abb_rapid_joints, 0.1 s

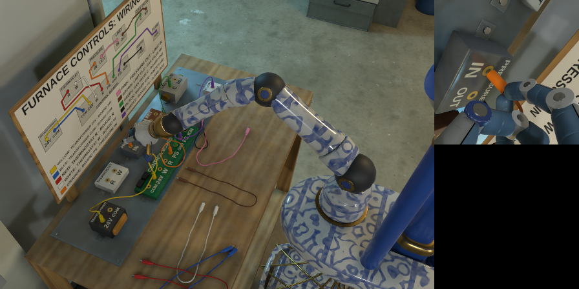R joints 14 57 30 77 85 -18 -104, 804 43 917, 74 2 -67, 67 6 74, 13, tips 0 28 102, 6 3 143, -7 2 143. Torso joints 538. Base. Camera 127 798 2071, 26 -58 -77, -91 -42 1
MoveAbsJ [13.8,57.3,29.7,77.4,84.8,-17.6,-104.4], vmax, fine, tool0;
g_MoveTo 12.7;
Set_thumb [0.0,28.4,102.1];
Set_index [6.4,2.5,142.6];
Set_middle [-7.5,1.9,142.9];
Set_torso [538.4];
Set_base [0.0,0.0,0.0];

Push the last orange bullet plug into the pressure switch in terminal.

MoveAbsJ [13.5,58.2,29.0,77.5,82.6,-17.3,-102.0], vmax, fine, tool0;
g_MoveTo 12.4;
Set_thumb [0.0,28.3,102.2];
Set_index [-7.1,-2.3,134.1];
Set_middle [6.5,-2.7,134.9];
